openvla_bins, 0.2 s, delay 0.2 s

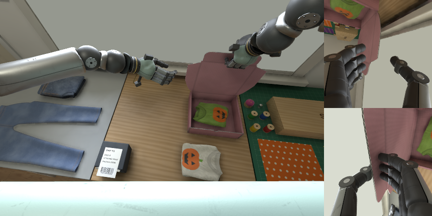R 283 -202 579, 6 -13 99, -10 99 14, 3, tips 0 -11 144, 23 9 145, 0 9 145, -23 9 145. L 27 -161 637, 82 -1 57, -36 -78 51, 50, tips 0 35 145, 23 -33 147, 0 -33 147, -23 -33 147. Base. Head 0 57. Camera 704, 0 -54 -84

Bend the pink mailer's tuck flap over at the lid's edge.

127 132 129 148 128 124 0 128 129 127 128 128 128 128 128 128 128 128 129 128 128 128 128 128 128 101 128 128 128 128 128 128 128 128 128 128 128 128 128 128 128 128 128
